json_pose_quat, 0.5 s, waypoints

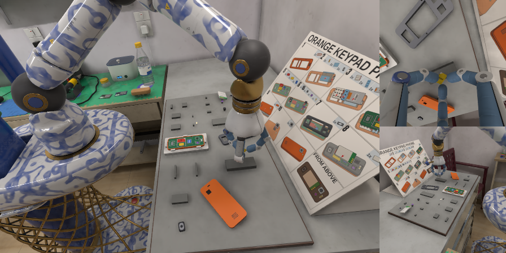R 539 -184 57, 1 0 -100, 42 -91 0, 18, tips 0 -17 132, 15 9 132, -15 8 132. Base. Camera 373 -513 453, 8 77 -63, 97 -21 -12
{"arm": {"position": [0.539, -0.184, 0.057], "rotation": [0.000, -0.977, -0.213, -0.003], "gripper": 0.018, "thumb": [0.000, -0.017, 0.132], "index": [0.015, 0.009, 0.132], "middle": [-0.015, 0.008, 0.132]}, "base": [0.000, 0.000, 0.000]}

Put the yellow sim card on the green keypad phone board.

{"arm": {"position": [0.438, -0.112, 0.048], "rotation": [0.000, -1.000, -0.022, 0.002], "gripper": 0.016, "thumb": [0.000, -0.016, 0.131], "index": [0.013, 0.008, 0.131], "middle": [-0.013, 0.008, 0.131]}}
